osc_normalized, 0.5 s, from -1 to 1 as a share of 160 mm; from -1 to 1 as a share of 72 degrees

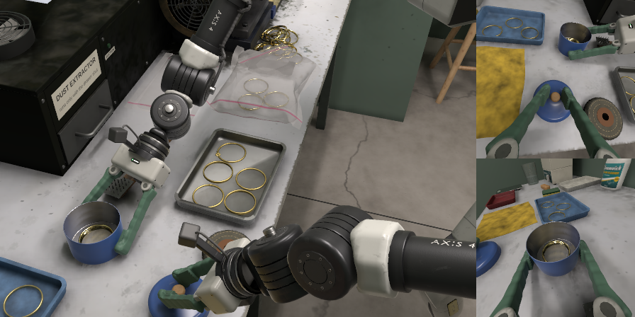R 837 -314 21, 77 44 -46, 50 -87 0, 94. L 764 -130 46, 40 -57 -72, -82 -57 0, 25. Camera 895 317 751, -34 -64 -68, -89 46 1

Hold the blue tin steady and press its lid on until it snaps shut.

[-0.020, 0.050, 0.019, 0.000, 0.000, 0.000, -0.36, 0.002, 0.000, 0.055, 0.000, 0.000, 0.000, 0.98]
